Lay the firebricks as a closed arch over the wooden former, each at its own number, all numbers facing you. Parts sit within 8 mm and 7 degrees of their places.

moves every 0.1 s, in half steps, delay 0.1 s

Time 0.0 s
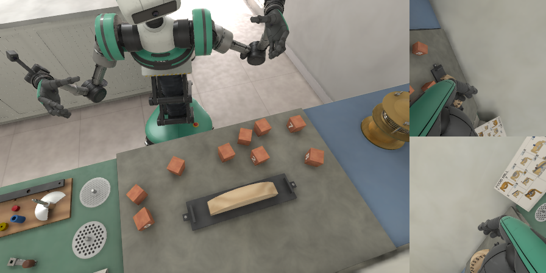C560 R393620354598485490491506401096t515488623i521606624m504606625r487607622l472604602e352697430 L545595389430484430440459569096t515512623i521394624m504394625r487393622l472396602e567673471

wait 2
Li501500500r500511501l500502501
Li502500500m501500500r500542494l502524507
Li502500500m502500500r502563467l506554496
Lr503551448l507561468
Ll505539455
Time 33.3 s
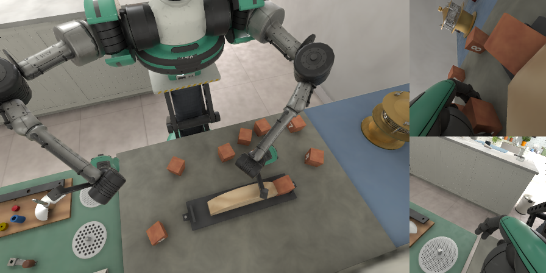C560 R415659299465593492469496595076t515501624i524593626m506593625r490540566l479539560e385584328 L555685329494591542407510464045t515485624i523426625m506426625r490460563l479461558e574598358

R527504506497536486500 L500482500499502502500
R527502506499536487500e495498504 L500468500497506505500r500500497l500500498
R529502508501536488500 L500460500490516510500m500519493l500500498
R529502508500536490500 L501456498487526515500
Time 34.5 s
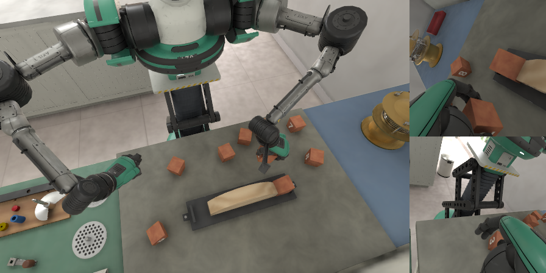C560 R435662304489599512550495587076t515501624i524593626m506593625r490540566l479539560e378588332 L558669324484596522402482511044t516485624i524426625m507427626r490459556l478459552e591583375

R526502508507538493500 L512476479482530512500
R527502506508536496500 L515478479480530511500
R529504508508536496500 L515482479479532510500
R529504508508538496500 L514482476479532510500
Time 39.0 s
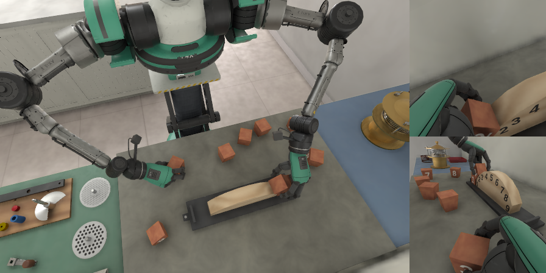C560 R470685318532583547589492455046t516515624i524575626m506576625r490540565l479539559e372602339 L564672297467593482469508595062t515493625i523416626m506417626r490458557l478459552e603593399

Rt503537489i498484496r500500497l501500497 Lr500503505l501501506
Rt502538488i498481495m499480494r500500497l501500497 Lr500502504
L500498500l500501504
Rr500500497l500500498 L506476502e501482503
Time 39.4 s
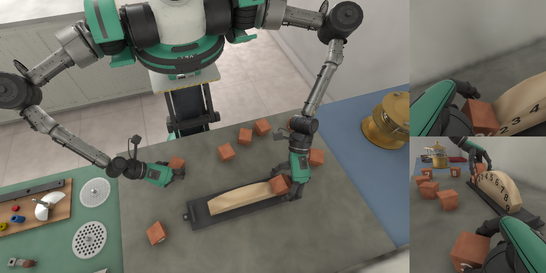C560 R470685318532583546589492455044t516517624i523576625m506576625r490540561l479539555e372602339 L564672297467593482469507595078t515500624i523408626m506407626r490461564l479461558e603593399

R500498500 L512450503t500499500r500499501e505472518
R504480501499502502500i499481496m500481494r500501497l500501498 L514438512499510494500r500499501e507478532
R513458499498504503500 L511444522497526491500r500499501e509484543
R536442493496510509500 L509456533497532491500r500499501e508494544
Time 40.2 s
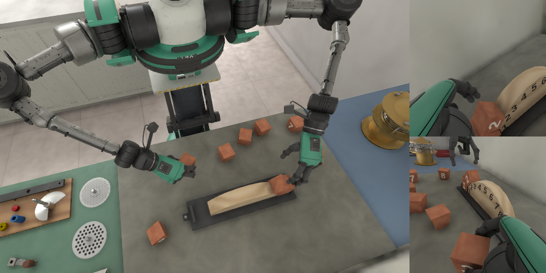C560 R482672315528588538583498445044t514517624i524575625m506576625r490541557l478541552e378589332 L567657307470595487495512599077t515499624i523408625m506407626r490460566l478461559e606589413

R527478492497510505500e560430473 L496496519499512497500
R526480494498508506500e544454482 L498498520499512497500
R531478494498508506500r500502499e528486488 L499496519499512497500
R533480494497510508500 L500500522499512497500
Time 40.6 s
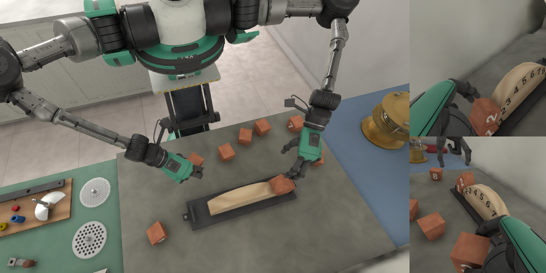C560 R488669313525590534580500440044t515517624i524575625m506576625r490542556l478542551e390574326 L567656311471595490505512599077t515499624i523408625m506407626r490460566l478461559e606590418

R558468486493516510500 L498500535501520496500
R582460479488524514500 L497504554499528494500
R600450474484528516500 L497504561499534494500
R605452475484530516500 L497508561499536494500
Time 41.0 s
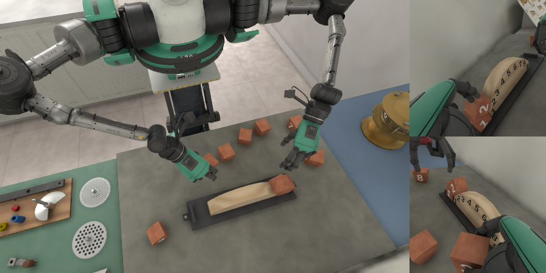C560 R502662309521594525571503429044t515517624i524575625m506576625r490543556l478542551e396579322 L566656320473596494522512597077t515499624i523408625m506407626r490460566l478461559e606591424

R606456476485530514500 L495510560499538494500
R606460476487530513500e628480483 L494512561501536496500
R606466476485530511500e637482495 L492514560501536496500
R607472474483530510500e636492506 L494516559501538496500
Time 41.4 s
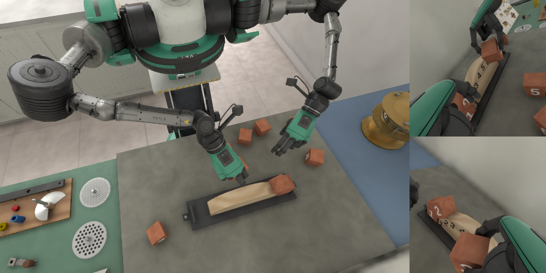C560 R528654303514599509551500414044t515517624i524575625m506576625r490543556l478542551e428575316 L565659336476597501551512585077t515499624i523408625m506407626r490460566l478461559e604594434

R610478474483528510500e639496520 L494516559501538496500
R607490474483528510500 L492520560501536498500
R590504479484526506500e614538532 L494520559503536499500
R567520483487520505500e586562527 L494524559503536499500
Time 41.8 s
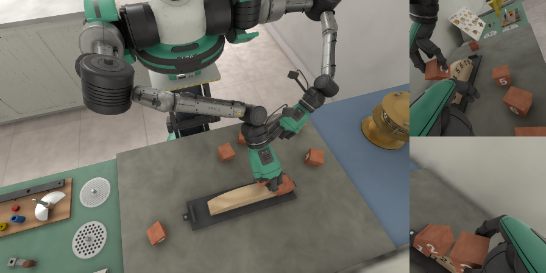C560 R549651297508600496534494406044t516517624i524575625m506575625r490543556l478542551e451576320 L564663347479598506570511570077t515499624i523408625m506407626r490460566l478461559e603595437

R535518488491512503500e551546518 L491524555501536498500
L491526552503536499500
L492522543503532499500
L495520533503524499500
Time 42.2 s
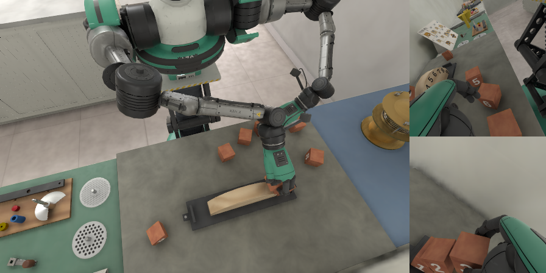C560 R555654295506599490527489404044t516516625i524575625m506575625r490543556l478542551e463585324 L562668359482597513587510549077t515499624i523408625m506407626r490460566l478461559e603595439

L498512518502512501500
L500504507
L499500502500500500500
hold
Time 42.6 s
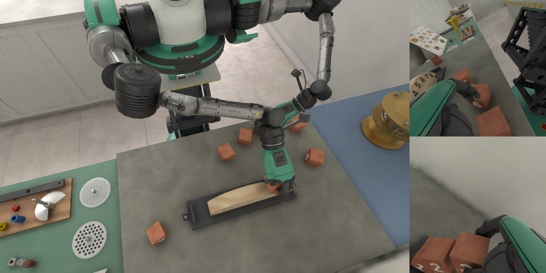C560 R555654295506599490527489404044t516516625i524575625m506575625r490543556l478542551e462585324 L562670362482597515590510542077t515499624i523408625m506407626r490460566l478461559e603595438

hold
hold
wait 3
R498516499503500499500e498524496
R496536495506500499500e495542494
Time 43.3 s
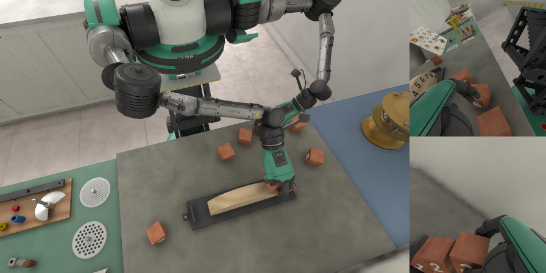C560 R555654295506599490527489404044t516516625i524575625m506575625r490543556l478542551e462585324 L562670362483597515590510542077t515499624i523408625m506407626r490460566l478461559e603595438

R495538497504500501500e493544495
R497524498 L500498500
R497514501
R499508502e496518499
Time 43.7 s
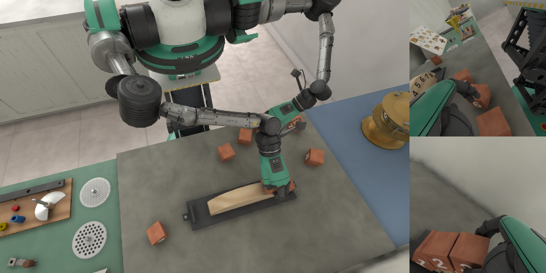C560 R554663294505600493527492404044t516517625i524575625m506575625r490543556l478542551e462594323 L562670362483597515590510542077t515499624i523408625m506407626r490460566l478461559e603595438

hold
hold
hold
R497500501t502530492i498486497m499486496 L497524508t500498500i501502500m500503500
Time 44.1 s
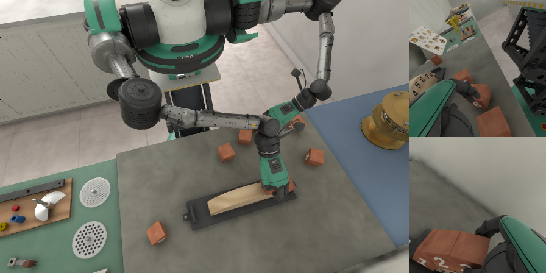C560 R555663295506600493528491404044t516516625i524575625m506575625r490543556l478542551e461596323 L562670362483597515590510542077t515499624i523408625m506407626r490460566l478461559e603595438

Rt500510498i499495499m500495499 L494548513t500492500i501508500m500508500
Rt500499500i500501500m500501500 L495554511502502501500t500489500i500511500m500512500
R498500499t500499500i500501500 L495548507t500489500i500511500m500512500
Rt500499500i500502500m500502500 L498534503t500490500i500512500m500512500
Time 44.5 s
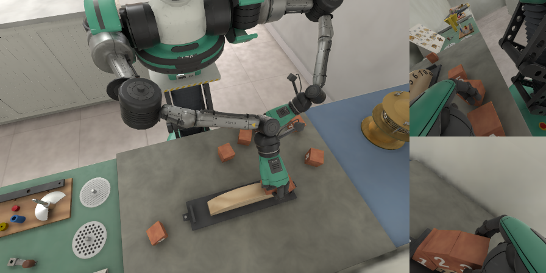C560 R555663295506600493528491404046t516515624i524576625m507576625r490543556l478542551e461596323 L561679364482597516590510542063t515492625i524415626m506415626r490459566l478461559e604595435

Rt500499500i500503500m500502500 L499518502t500490500i500512500m500512500
Rt500495500i500506500m500506500r500499501l500499501 Lt500495500i500512500m500513500
Rt499491500i500510500m500510500r500499502 Lt500494499i499502499m500503498
Rt499488500i500514500m500514500r500498506l501498505 Lt501478496i499507498m500507496r500500498l501499498
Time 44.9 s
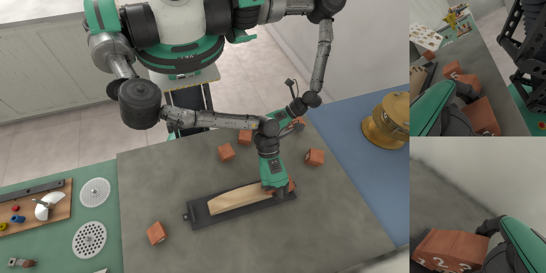C560 R554663294506600493527492404052t516512624i524580625m507579625r490543556l478542551e461596323 L561683364482597516590510542046t515487625i524426626m506426627r490459566l478461559e604595433

Rr500499504l501499503 L500502500t503462490i498512496m499512494r500500497
Ri499505500m500505500r500498506l500499503 Lt503462489i498516496m499516494l501499497
Rt500499500r500499505l501498503 Lt503462489i498520496m499520494r500500497
Li498521495r500500497l500500498
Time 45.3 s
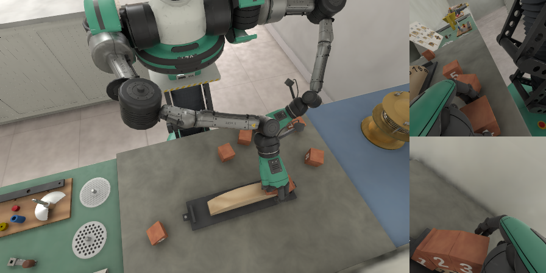C560 R554664294506600493527492404077t515500625i524593625m507593625r490540563l478539555e461596323 L561684364482597516590510542044t515484624i523425625m506425625r490459563l479460557e604595433

Rl501499502 Ll500500498
R500484500r500500501 Lr500500497l500500498
R500456500l500501501e487502494
R491446499499490502500e473512486 L500488500499498502500r499499497l500499498
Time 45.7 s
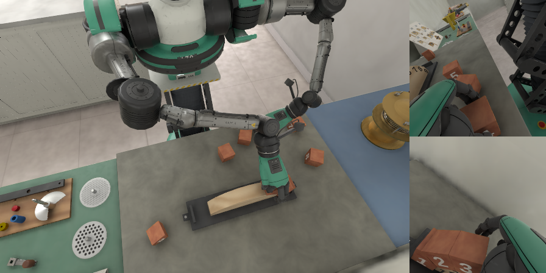C560 R554661294506600493527491404077t515501625i523593625m507593625r490540566l479538558e460595322 L561683364482597516590510541044t515484624i523425625m505426625r491460560l479460554e604595433

R478462492497474505500e456506479 L498466496499494502500
R469476488495464507500l500500501 L494444481497484501500
R465488491495462507500 L489432463497470501500i499519495r500499498l500499498
R464494490497462505500 L486432449498462503500
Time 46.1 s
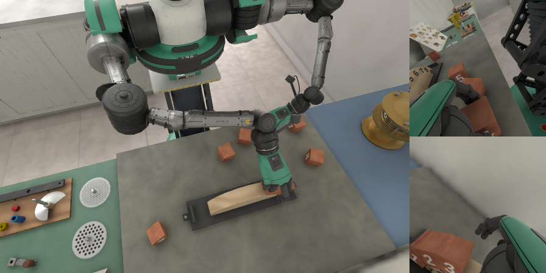C560 R551654293504600491543491410077t515501625i523593625m507593625r490540566l479539559e452596319 L560677363481597514588511547044t515485624i523426625m505426626r490459558l478459553e603595437

R462498488497462505500 L484436443498462503500
R462500488495462507500 L483440437498462503500
R465500488497462508500 L481444436498460506500
R465500488497462508500e454486493 L480446438500460507500
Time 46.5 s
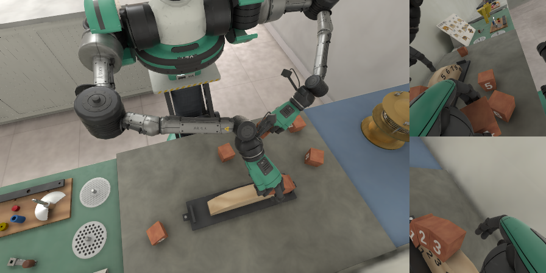C560 R543653291502599489567491426077t515501625i523593625m507593625r490540566l479539559e440594315 L557664350476597506571513569044t515485624i524426625m506426626r490458556l478458551e603595439

R464500490497462508500 L481446436500462507500
R462500488497462508500 L482448434500462507500
R462500488499462509500 L480452433500462507500
R463502487499462509500 L479454432502462508500
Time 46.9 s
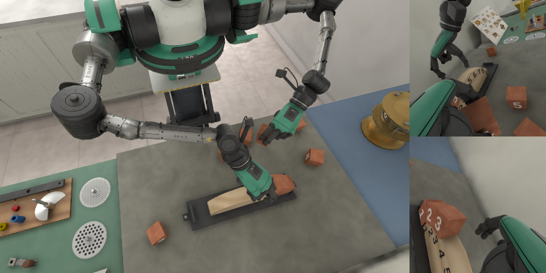C560 R534654288499599486588495452077t515501625i523593625m507593625r490540566l479539559e428592314 L553652334470595498544515588044t515485624i524426625m506426626r490458556l478458551e605593432

R465502488497462508500 L480456430503462509500
R464502490496462509500 L481460429502462511500
R464504490498462511500 L481464426502462511500
R463504487500462510500 L481470426502462511500
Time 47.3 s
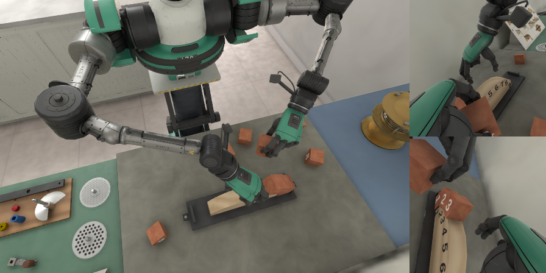C560 R526654285496599484598501479077t515501625i523593625m507593625r490540566l479539559e422592314 L548644318465593491517516597044t515485624i524426625m506426626r490458556l478458551e606591419

R464504490500462510500e484502501 L480478423504462512500
R462504488498462511500 L481492422505462513500
R465504488498462511500 L484512424505462513500e485498419
R465506488499462512500 L490530437504466512500e485506434
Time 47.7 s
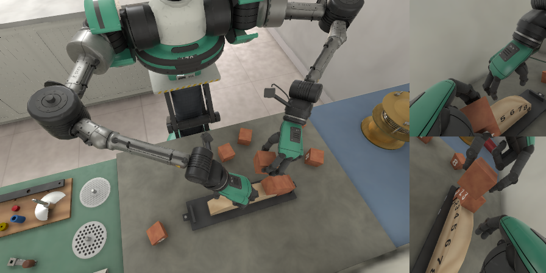C560 R519655282494598482600507504077t515501625i523593625m507593625r490540566l479539559e419593314 L544640303461591485491513599044t515485624i524426625m506426626r490458556l478458551e605589407

R464504490499462512500 L497542459504470512500e489514456
R464506490501462513500 L502538480503478509500e492514473
R464504490501464513500 L503516492e497508491
R465502491499464512500
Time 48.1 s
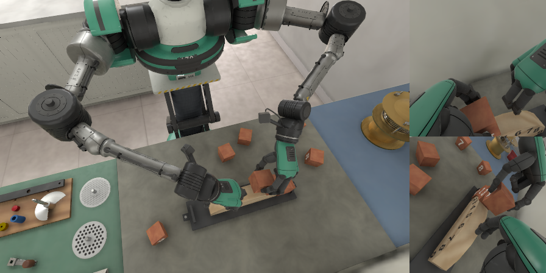C560 R511657280490597480594516531077t515501625i523593625m507593625r490540566l479539559e418595314 L543648293457588479470508595044t514485624i524426625m506426626r490458556l478458551e602591396

R464504490499462512500
R464508490501462513500
R465506488501464513500
R466506489503464514500
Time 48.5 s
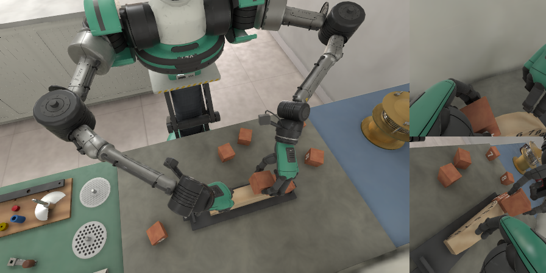C560 R502658277488596477577524559077t515501625i523593625m507593625r490540566l479539559e421596314 L543648292457588478469509595044t514485624i524426625m506426626r490458556l478458551e602592396

R464506490503462514500
R464506490503462514500
R465506488503464514500
R466508489503464514500 L499498502
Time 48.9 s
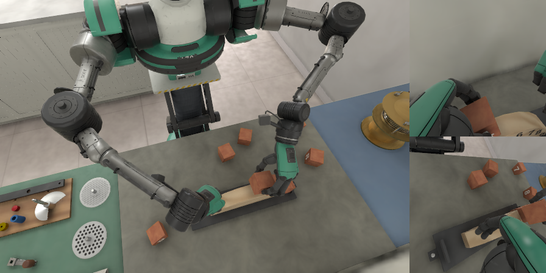C560 R495659274485596475558529576077t515501625i523593625m507593625r490540566l479539559e424597314 L543648292457588478469509595044t514485624i524426625m506426626r490458556l478458551e602592396

R465508491503464514500e519494501
R464508490503464514500e520492499
R465506488503464514500e522494500
R465508491503464514500e523494499
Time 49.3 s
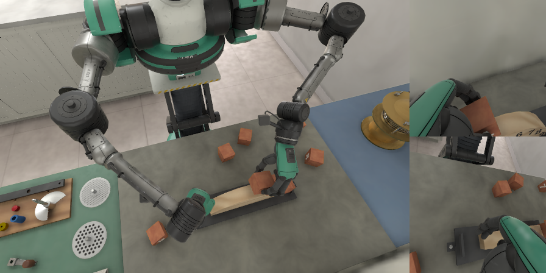C560 R487661272483595473532531589077t515501625i523593625m507593625r490540566l479539559e429596314 L543649292457588478469509595044t514485624i524426625m506426626r490458556l478458551e602592396

R465508491504466515500e520494502
R465508488504466515500
R465510488504464515500
R464510490503464517500
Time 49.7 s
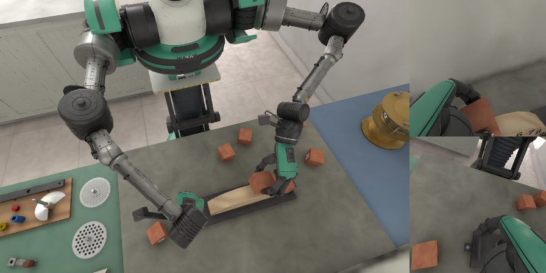C560 R479663269480594471504530595077t515501625i523593625m507593625r490540566l479539559e433595314 L543649292457588478469509595044t514485624i524426625m506426626r490458556l478458551e602592396

R465510491503464517500
R465510491506466516500
R465512491506466516500
R466512489506466516500 Lt505461488r500499500
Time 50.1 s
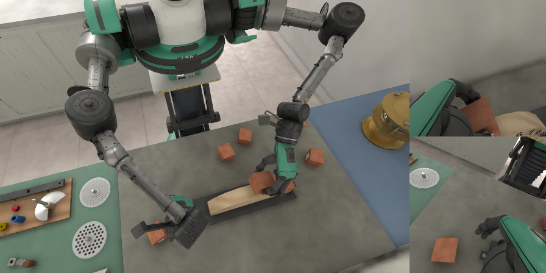C560 R471665266477592469475526593077t515501625i523593625m507593625r490540566l479539559e436596315 L543649292457588478469509595044t514485624i524426625m506426626r490458556l478458551e602592396

R466512489506466516500
R471512490504468515500
R476512493504474512500
R485508497502484508500
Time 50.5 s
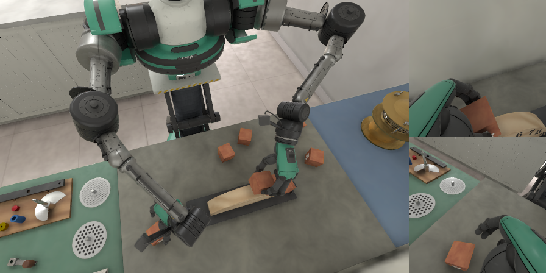C560 R464668264475591466449517584077t515501625i523593625m507593625r490540566l479539559e436597315 L543649292457588478469509595044t515485624i524426625m506426626r490457556l478458551e602592396

R493504500
hold
R499498502500500500500
Re507494500
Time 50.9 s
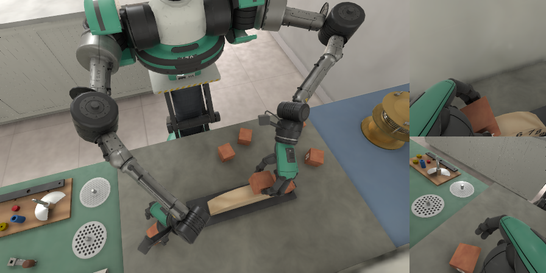C560 R462669263474590465443515581077t515501625i523593625m507593625r490540566l479539559e436598315 L543649292457588478469509595044t515485624i524426625m506426626r490457556l478458551e602592396

R500498500
R500498500500500500500
hold
L504508501501500498500
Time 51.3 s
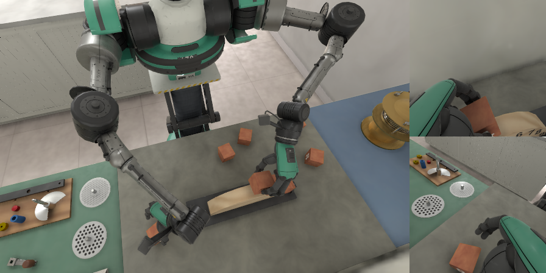C560 R462669263474590466442514581077t515501625i523593625m507593625r490540566l479539559e436597315 L543649292457588478469509595044t515485624i524426625m506426626r490457556l478458551e602592396

L512528496504498498500
L514538497504498498500
L510532500
L504520501501500498500
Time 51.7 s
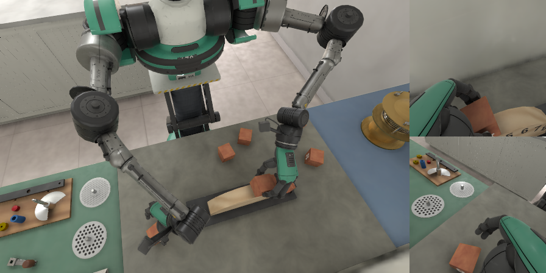C560 R462669263474590466442514581077t515501625i523593625m507593625r490540566l479539559e436597315 L545655292459589480468507595044t515485624i524426625m506426626r490457556l478458551e602594395

L503510502
L503506502
hold
hold
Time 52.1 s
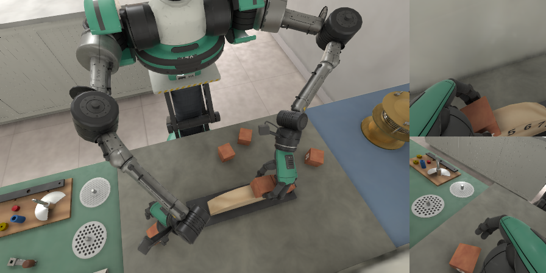C560 R462669263474590466442514581077t515501625i523593625m507593625r490540566l479539559e436597315 L546658292459589480468507595044t515485624i524426625m506426626r490457556l478458551e602595394

hold
R495530497t500505500i500495500m500495500 L497500501t502479496i499510498m500510497
R490560493t500510500i500489500m500489500 Lt501500500i500501500m500501500
R488570492t500511500i500489500m500488500 Lt500501500i500499500m500499500
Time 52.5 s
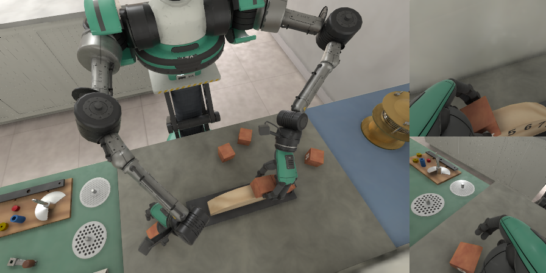C560 R462674262474590466443514581072t515503625i523590625m507590625r490540566l479539559e437599315 L546658292459589480468507595045t515485624i524426625m506426626r490457556l478458551e602595394

R490562493499498502500t500511500i500489500m500488500 Lt500501500i500498500m500498500
R492542494t500510500i500488500m500488500 Lt500501500i500498500m500498500
R497522498t500510500i500488500 Lt500502500i500497500m500497500
R498508499t500499500i500498500m500499500 Lt500506500i500492500m500493500r500500503l500501503
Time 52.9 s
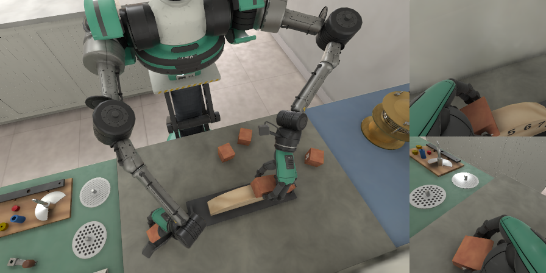C560 R460685261473590465442514580047t515513625i524575626m507576626r490540566l479539559e442608318 L546658292459589480468507595051t515488625i524423625m506423626r490457556l478458551e602595394

Rt500514498i499496499m499495498r500500499l500501499 Lt500509500i500487500m500488500r500501504
Rt502529494i499490498m499489496r500500497l501501498 Lt500510500i500486500m500486500r500502507l501502506
Rt503539489i498484496m499483494l501500497 L500498500i500491500l500501503
Rt503537489r500500497l501500497 Lr500499503l500500503
